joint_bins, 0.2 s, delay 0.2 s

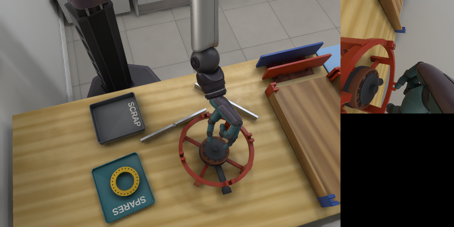R joints -33 69 -33 91 25 -24 -42, 696 2 129, 39 -66 -64, 86 50 0, 19, tips 15 23 124, 15 70 126, 6 43 74, -10 40 66, -21 39 59. Torso joints 870. Camera 783 -243 807, -33 25 -91, 61 79 0

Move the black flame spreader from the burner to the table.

128 136 129 123 133 126 129 29 128 134 127 129 122 127 128 128 127 128 128 128 128 128 128 128
